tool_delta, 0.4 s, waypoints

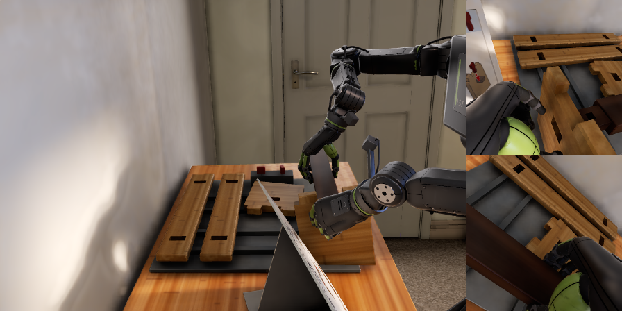R 218 469 1124, 16 99 -2, -99 16 5, 48, tips 15 15 124, 21 78 125, 4 78 125, -13 77 121, -27 76 109. L 193 465 858, 17 73 66, 99 -14 -10, 37, tips 15 -11 124, 15 -83 126, 6 -43 74, -10 -40 66, -22 -39 59. Base. Camera 599, -2 33 94, 100 6 0

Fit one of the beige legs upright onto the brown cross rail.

R504500499500500500485t499532492i500484497m501491498r501495499l500498500 L503501503500500500499t500501500i500499500m500500500r500500501l500500499 B500500500
